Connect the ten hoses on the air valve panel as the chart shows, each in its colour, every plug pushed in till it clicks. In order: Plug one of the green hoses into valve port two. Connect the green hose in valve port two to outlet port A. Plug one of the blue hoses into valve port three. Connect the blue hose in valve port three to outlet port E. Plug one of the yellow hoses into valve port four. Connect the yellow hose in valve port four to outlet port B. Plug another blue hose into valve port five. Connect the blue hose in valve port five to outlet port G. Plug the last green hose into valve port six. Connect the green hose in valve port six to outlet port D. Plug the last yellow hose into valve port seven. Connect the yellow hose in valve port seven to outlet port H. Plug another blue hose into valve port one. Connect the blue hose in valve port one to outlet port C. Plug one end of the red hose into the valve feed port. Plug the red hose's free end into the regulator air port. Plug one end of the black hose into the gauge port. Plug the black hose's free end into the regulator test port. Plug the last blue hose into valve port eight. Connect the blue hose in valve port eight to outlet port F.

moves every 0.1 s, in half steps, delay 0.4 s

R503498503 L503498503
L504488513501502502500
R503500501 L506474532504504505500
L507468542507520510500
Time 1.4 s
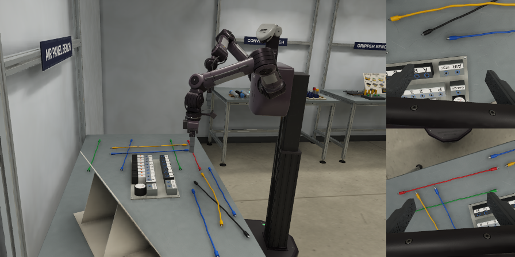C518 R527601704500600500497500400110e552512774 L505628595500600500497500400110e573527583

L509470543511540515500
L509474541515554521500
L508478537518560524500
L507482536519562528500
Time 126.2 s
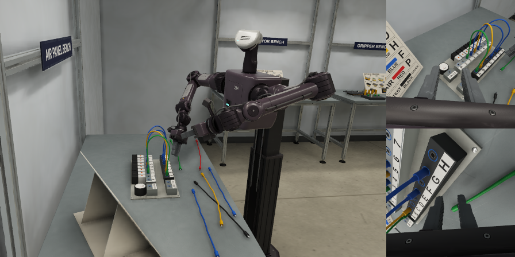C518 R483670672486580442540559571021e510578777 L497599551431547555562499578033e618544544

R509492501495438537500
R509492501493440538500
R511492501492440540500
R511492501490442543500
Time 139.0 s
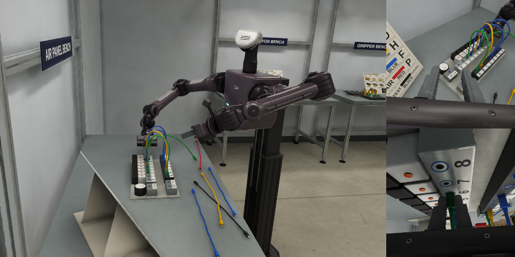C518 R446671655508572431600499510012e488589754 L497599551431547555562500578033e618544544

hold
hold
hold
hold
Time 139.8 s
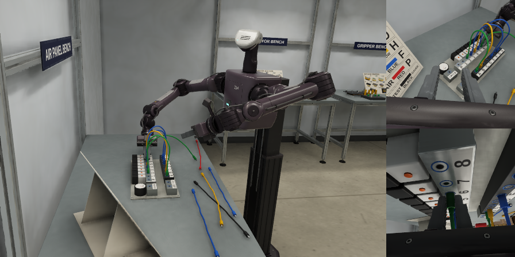C518 R446671655507572431600499510012e488589754 L497599551431547555562500578033e618544544

hold
hold
hold
hold
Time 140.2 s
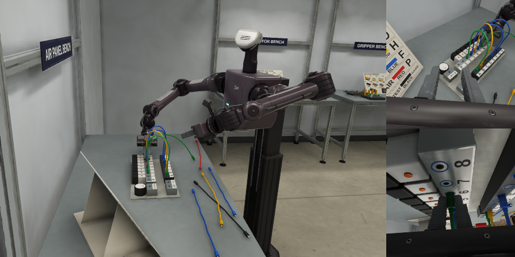C518 R446671655507572431600499510012e488589754 L497599551431547555562500578033e618544544

hold
hold
hold
hold
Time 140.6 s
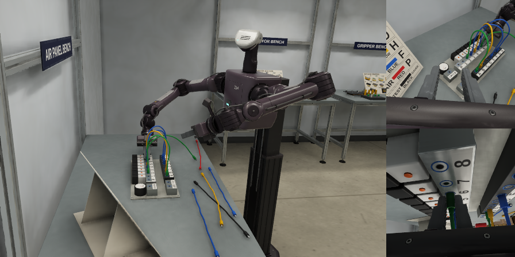C518 R446671655507572431600499510012e488589754 L497599551431547555562500578033e618544544

hold
hold
hold
hold
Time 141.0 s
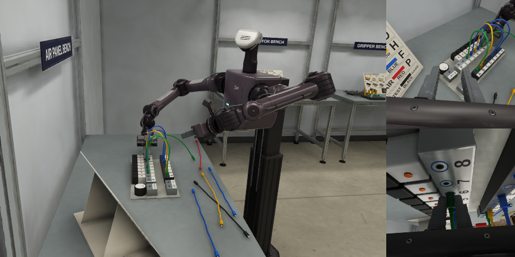C518 R446671655507572431600499510012e488589754 L497599551431547555562500578033e618544544

hold
hold
hold
hold
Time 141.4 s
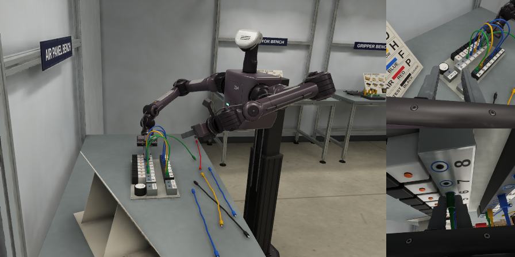C518 R446671655507572431600499510012e488589754 L497599551431547555562500578033e618544544

hold
hold
hold
hold
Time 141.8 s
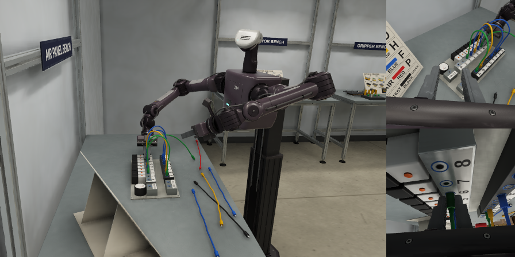C518 R446671655507572431600499510012e488589754 L497599551431547555562500578033e618544544

hold
hold
hold
hold
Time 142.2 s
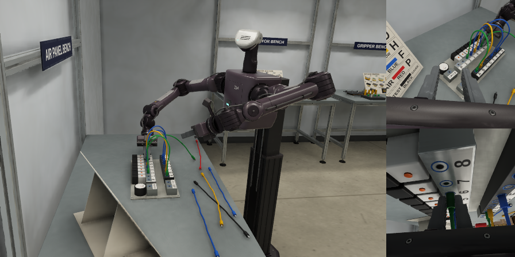C518 R446671655507572431600499510012e488589754 L497599551431547555562500578033e618544544

hold
hold
hold
hold
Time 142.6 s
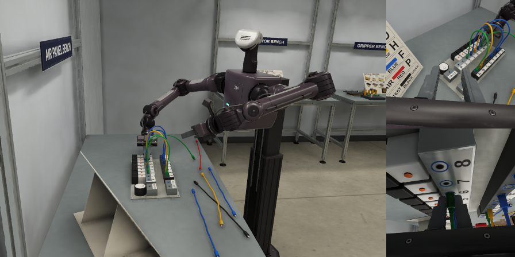C518 R446671655507572431600499510012e488589754 L497599551431547555562500578033e618544544

hold
hold
hold
hold
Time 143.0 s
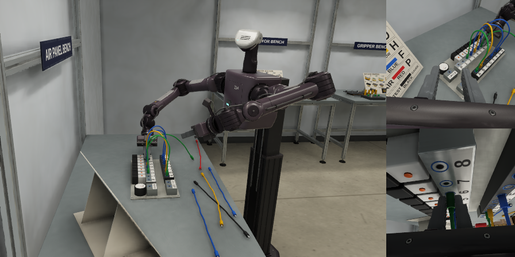C518 R446671655507572431600499510012e488589754 L497599551431547555562500578033e618544544

hold
hold
hold
hold
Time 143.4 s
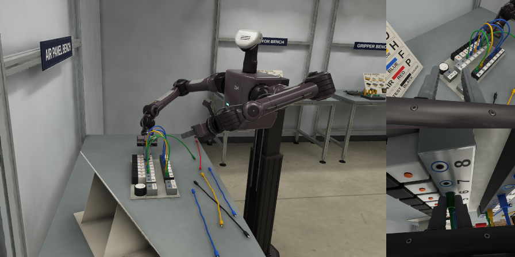C518 R446671655507572431600499510012e488589754 L497599551431547555562500578033e618544544

hold
hold
hold
hold
